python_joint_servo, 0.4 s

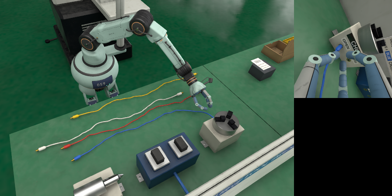R joints -41 49 84 59 -39 19, 633 416 92, 90 11 -43, 31 -85 44, 18, tips 0 -17 147, 15 9 147, -15 8 147. Torso joints 263. Base. Camera 1093 -252 951, -58 34 -74, 48 88 3
arm.servo_j([-0.722, 0.859, 1.461, 1.037, -0.689, 0.331])
arm.gripper.move(0.018)
arm.move_thumb(0.000, -0.017, 0.147)
arm.move_index(0.015, 0.009, 0.147)
arm.move_middle(-0.015, 0.008, 0.147)
torso.move(0.263)
base.move(0.000, 0.000, 0.000)

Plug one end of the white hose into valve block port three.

arm.servo_j([-0.635, 0.677, 1.714, 0.569, -0.443, 0.582])
arm.gripper.move(0.019)
